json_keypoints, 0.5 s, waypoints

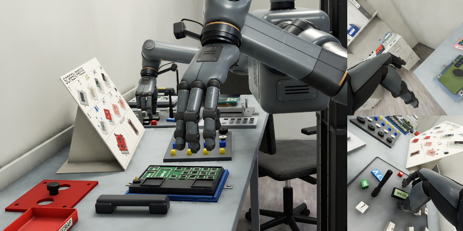R 450 -510 32, -1 -1 -100, 29 96 -2, 27, tips 17 16 124, 26 76 125, 6 44 75, -13 40 67. L 283 597 249, -2 2 -100, -39 -92 -1, 96, tips 17 13 122, 29 -106 123, 6 -107 125, -18 -107 121. Base. Camera 297 1381 460, 4 -97 -23, -100 -2 -6
{"right": {"points": [451.6, -508.6, 152.2, 443.1, -532.8, 32.6, 456.8, -487.5, 31.8], "thumb": [16.9, 16.3, 123.5], "index": [26.2, 76.2, 124.7], "middle": [5.6, 43.9, 75.1], "ring": [-13.1, 40.2, 66.7]}, "left": {"points": [284.7, 594.5, 368.5, 260.1, 543.9, 247.7, 305.7, 650.5, 249.4], "thumb": [16.9, 12.6, 122.0], "index": [29.1, -106.0, 123.5], "middle": [5.6, -106.9, 124.6], "ring": [-18.0, -107.0, 121.0]}, "base": [0.0, 0.0, 0.000]}

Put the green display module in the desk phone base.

{"right": {"points": [451.7, -508.7, 136.4, 443.2, -532.7, 16.8, 456.9, -488.0, 16.0], "thumb": [17.0, 16.1, 123.5], "index": [26.1, 76.9, 124.8], "middle": [5.6, 43.2, 74.6], "ring": [-13.0, 40.2, 66.0]}, "left": {"points": [284.7, 594.6, 368.4, 260.1, 543.9, 247.6, 305.7, 650.6, 249.3], "thumb": [16.8, 12.6, 122.0]}}
